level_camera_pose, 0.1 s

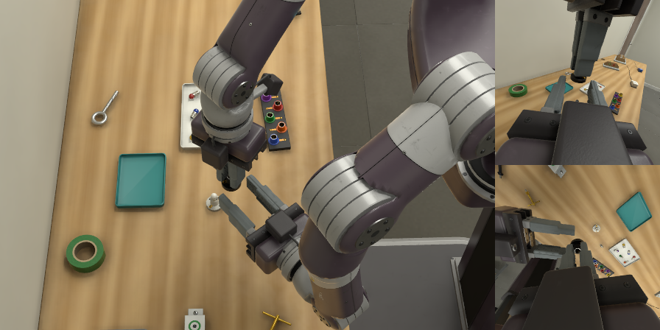R -41 1029 665, 0 100 0, -85 0 53, 13. L -29 1062 648, -62 1 78, 78 0 62, 42. Camera 2088, -1 83 55, 100 2 0
R490757416500600500415500553013 L493765412438501578578500562042

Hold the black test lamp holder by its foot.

R490757416500600500415500553009 L491765414437501578578500563042
